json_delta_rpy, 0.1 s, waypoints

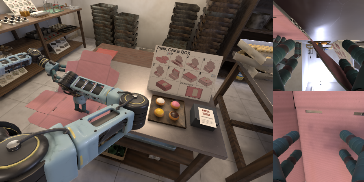R 470 -67 892, 33 0 -94, -94 -1 -33, 63, tips 19 -38 131, 19 42 132, -19 45 131, -19 -38 131. L 599 140 933, 0 -88 -48, 100 -1 2, 74, tips 19 45 131, 19 -45 131, -19 -45 131, -19 45 131. Base. Camera 44 -417 1447, 74 14 -66, 26 -96 8

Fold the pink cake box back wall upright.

{"right": {"position": {"x": 1.1, "y": -65.1, "z": 9.9}, "rotation": {"roll": 0.1, "pitch": 7.2, "yaw": 0.0}, "grip": 0.55, "thumb": {"thumb_x": 0.0, "thumb_y": -0.2, "thumb_z": 0.0}, "index": {"index_x": 0.0, "index_y": -3.1, "index_z": -1.0}, "middle": {"middle_x": 0.0, "middle_y": -5.2, "middle_z": 0.0}, "ring": {"ring_x": 0.0, "ring_y": -0.2, "ring_z": -0.5}}, "left": {"position": {"x": 7.2, "y": -0.6, "z": -10.3}, "rotation": {"roll": 0.6, "pitch": -0.5, "yaw": 0.4}, "grip": 0.67, "thumb": {"thumb_x": 0.0, "thumb_y": 0.8, "thumb_z": -0.9}, "index": {"index_x": 0.0, "index_y": 0.0, "index_z": -0.2}, "middle": {"middle_x": 0.0, "middle_y": -0.3, "middle_z": 0.0}, "ring": {"ring_x": 0.0, "ring_y": 0.3, "ring_z": 0.0}}, "base": {"forward": -0.2, "left": -0.1, "turn_left": 0.0}}
